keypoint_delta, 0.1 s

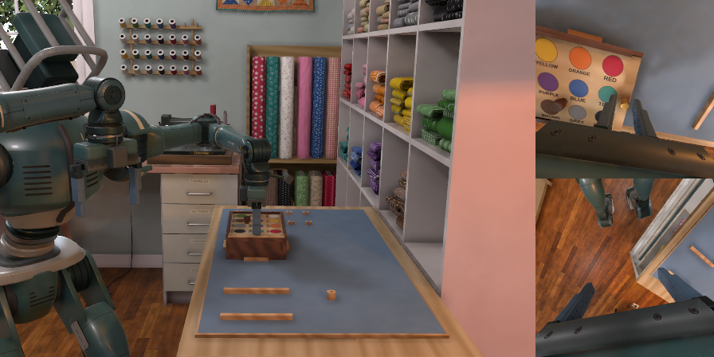R -299 293 1064, 0 100 0, 65 0 76, 110. L -23 466 1469, 0 100 0, 2 0 -100, 28. Base. Camera 560, 0 22 98, 100 -1 0

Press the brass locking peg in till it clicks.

R500500500 L500487500
